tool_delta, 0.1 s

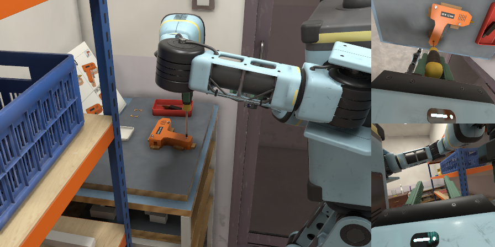R 161 451 977, -47 -42 -78, -86 -1 52, 52. L 5 498 1056, 0 100 0, 24 0 97, 29. Base. Camera 1571, 0 49 87, 100 0 0

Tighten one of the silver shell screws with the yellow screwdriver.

R500500500 L501498502500499558471 B500500500
